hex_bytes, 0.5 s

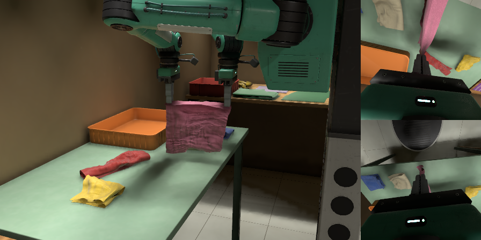R 163 258 1204, 0 100 0, -29 0 -96, 2. L -42 258 1271, -1 100 0, -30 0 -95, 2. Base. Camera 489, 0 26 97, 100 1 0

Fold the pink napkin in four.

82694F9658D28108E6F7E80885E95E8CB7FE8D1F7F800800800
